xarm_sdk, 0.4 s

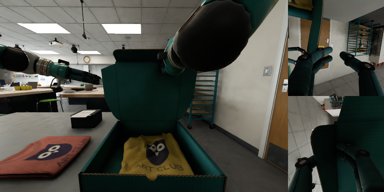R 551 -105 319, 99 -7 11, 11 -1 -99, 13, tips 0 -22 146, 12 9 147, -12 8 147. L 633 184 254, 42 -87 -26, 90 44 0, 16, tips 0 17 146, 12 -16 146, -12 -16 146. Base. Head -3 8. Camera 197 -5 243, 99 -5 -14, -5 -100 0
right.set_servo_cartesian([550.8, -105.0, 318.9, -83.7, -0.3, -93.9])
right.set_gripper_position(90)
right.move_thumb(0.0, -21.6, 146.0)
right.move_index(11.5, 9.2, 146.8)
right.move_middle(-11.5, 8.4, 146.9)
left.set_servo_cartesian([633.2, 184.1, 253.8, -179.2, 75.0, 116.9])
left.set_gripper_position(109)
left.move_thumb(0.0, 17.4, 145.6)
left.move_index(11.5, -16.0, 146.4)
left.move_middle(-11.5, -15.7, 146.5)
base.move(0.0, 0.0, 0.0)
head.move(-3.0, 8.0)

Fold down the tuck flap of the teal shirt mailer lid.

right.set_servo_cartesian([551.7, -105.5, 318.6, -83.5, -0.4, -94.1])
right.set_gripper_position(0)
right.move_thumb(0.0, 1.2, 136.1)
right.move_index(11.5, -7.3, 138.8)
right.move_middle(-11.5, -8.3, 138.9)
left.set_servo_cartesian([633.6, 184.1, 253.7, -179.1, 75.0, 117.0])
left.set_gripper_position(107)
left.move_thumb(0.0, 17.8, 145.2)
left.move_index(11.5, -16.2, 146.3)
left.move_middle(-11.5, -16.1, 146.3)
base.move(-0.1, -0.1, 0.0)
